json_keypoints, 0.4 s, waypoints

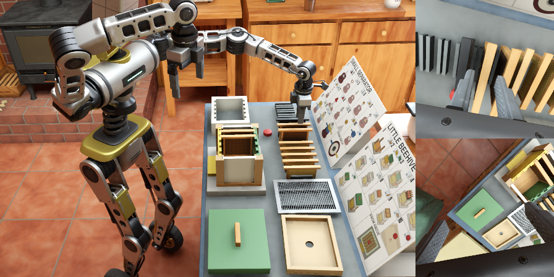R 393 -90 1307, 0 0 -100, 0 100 0, 110. L 568 406 942, 0 0 -100, 50 -87 0, 30. Base. Camera 963 -895 1877, -42 67 -61, 86 51 -4
{"right": {"points": [393.4, -89.7, 1427.1, 393.4, -154.6, 1307.1, 393.4, -24.6, 1307.1]}, "left": {"points": [568.7, 406.1, 1062.4, 580.9, 384.5, 942.4, 555.8, 427.8, 942.5]}, "base": [0.0, 0.0, 0.000]}

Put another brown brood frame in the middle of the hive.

{"right": {"points": [393.4, -89.6, 1427.1, 393.4, -154.6, 1307.0, 393.4, -24.6, 1307.1]}, "left": {"points": [568.7, 406.1, 1035.2, 581.0, 384.6, 915.1, 555.9, 427.9, 915.2]}, "base": [-0.2, 0.0, 0.000]}
